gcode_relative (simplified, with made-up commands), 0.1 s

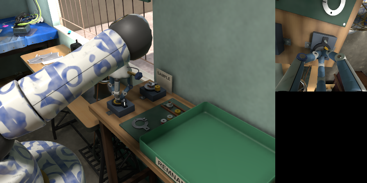R 525 233 53, -11 0 -99, -92 37 11, 0, tips 0 -7 146, 7 5 146, -6 4 146. Base. Camera 47 -451 588, 54 65 -53, 75 -66 -5

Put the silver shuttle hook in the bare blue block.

G91 G1 X-1.9 Y0.0 Z-0.6 A0.2 B-1.6 C0.1 S0.1
